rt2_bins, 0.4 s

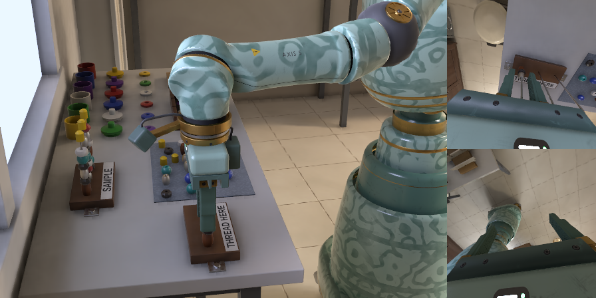R 334 -307 276, 0 0 -100, 0 -100 0, 110. L 511 616 66, 0 0 -100, 12 -99 0, 28. Camera 501 1329 520, -2 -90 -44, -100 2 -1

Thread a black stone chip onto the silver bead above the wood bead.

0 128 128 128 128 128 128 0 127 128 147 128 128 128 190
